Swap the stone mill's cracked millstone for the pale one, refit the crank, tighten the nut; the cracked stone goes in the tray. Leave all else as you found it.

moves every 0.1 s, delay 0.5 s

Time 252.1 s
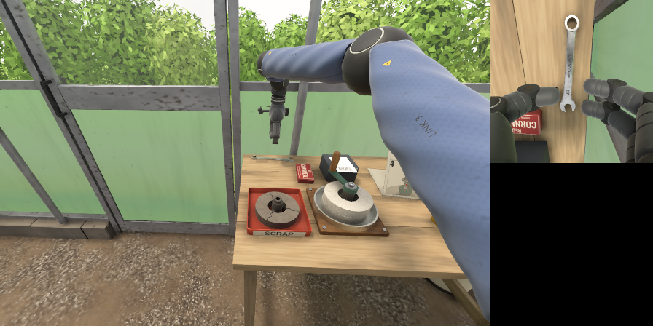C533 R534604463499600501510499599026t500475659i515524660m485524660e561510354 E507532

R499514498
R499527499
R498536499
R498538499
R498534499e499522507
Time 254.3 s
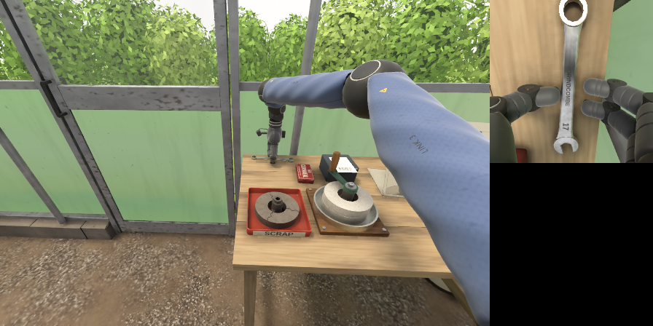C533 R533631463499600501511499599026t500475659i515524660m485524660e567524357 E507532

hold
Rt500504500i500495500m500495500
R499499498
R499500498t500504500i500495500
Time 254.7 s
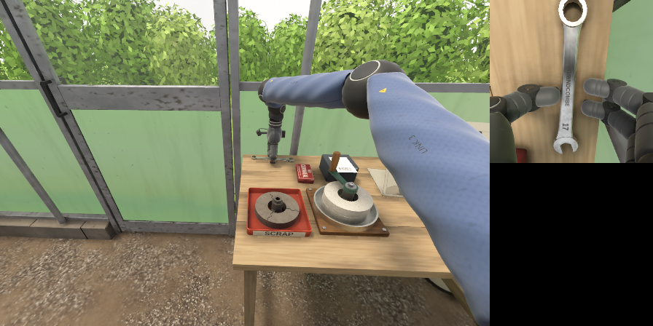C533 R533631463499600501511499599026t500475659i515524660m485524660e567524357 E507532

Rt500498500i500495500m500495500
Ri500495500m500495500
Ri500495500
Ri500495500m500495500
R499500499i500495500m500495500
Ri500495500m500495500
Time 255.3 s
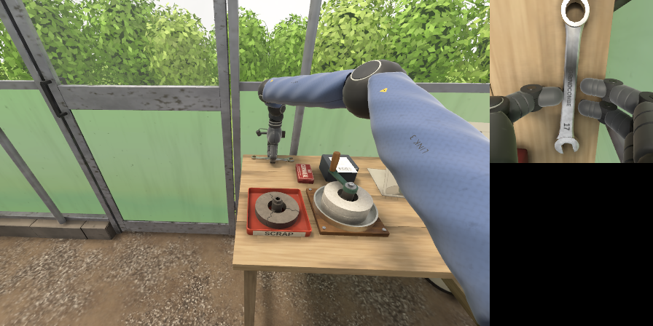C533 R533631463499600501511499599019t500478659i515519660m485519660e567524357 E507532

Ri500495500m500495500
Rt500505499i500498499m500499499
hold
Rt500507498i500498499m500499499
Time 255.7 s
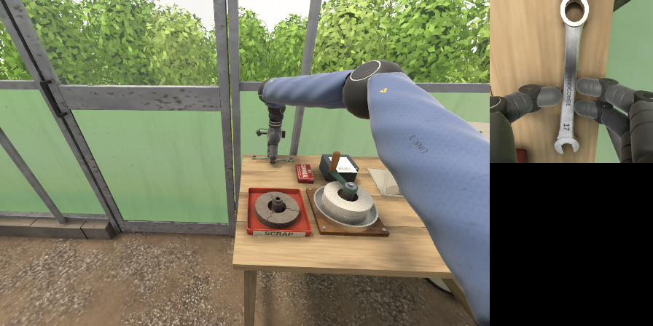C533 R533631463499600501511499599015t500476658i515514660m485514660e567524357 E507532

Rm500497499
hold
hold
hold
hold
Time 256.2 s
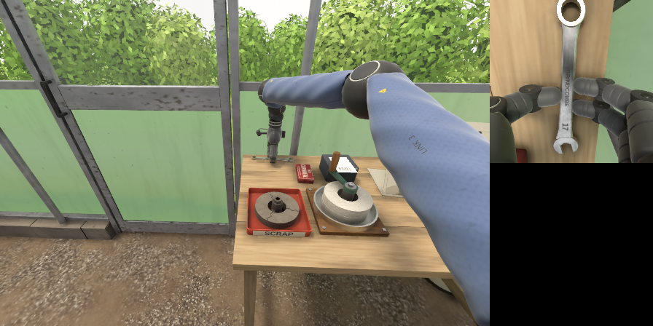C533 R533631463499600501511499599012t500477658i515511660m485512660e567524358 E507532

hold
hold
R500500498
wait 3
R499500499
hold
hold
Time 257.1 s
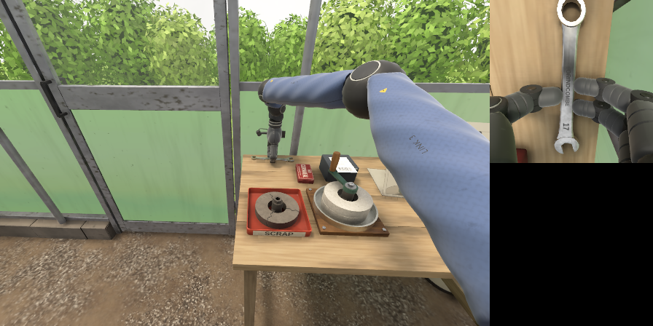C533 R533631463499600501511499599011t500478659i515512660m485512660e567524357 E507532

hold
R500499498t500503499i500498499m500497499
Rt500501500i500499500m500499500
R499499499t500499500i500501500m500501500
R499499499t500497500i500503500m500503500
R499498498t500496500i500504500m500504500
R500497497t500494500i500507500m500507500
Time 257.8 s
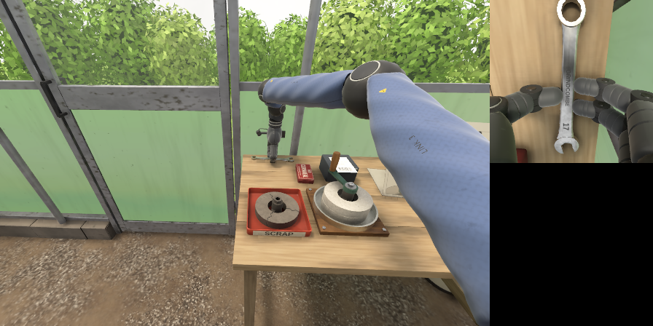C533 R533631463499600501511499599011t500478659i515512661m485512660e567524357 E507532

R500496496t500496500i500510500m500510500
R500496496t500501500m500508500
R499497497
R499498498
